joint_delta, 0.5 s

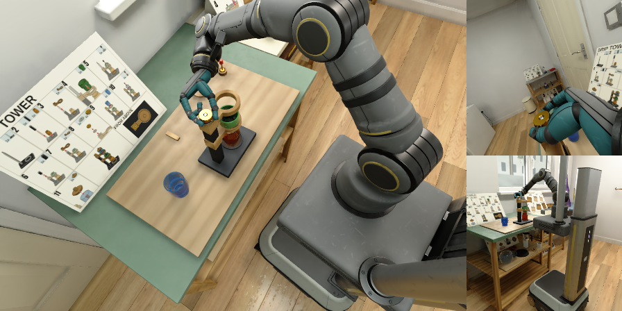R joints 9 43 6 81 55 103 -54, 415 134 1013, -86 37 -34, 40 92 0, 14, tips 13 19 105, 13 54 105, 6 37 61. Torso joints 524. Base. Camera 137 320 1486, 33 -29 -90, -77 -64 -8

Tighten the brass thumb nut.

R547366484728629336471486t503527491i503478491m500500498 B500500500
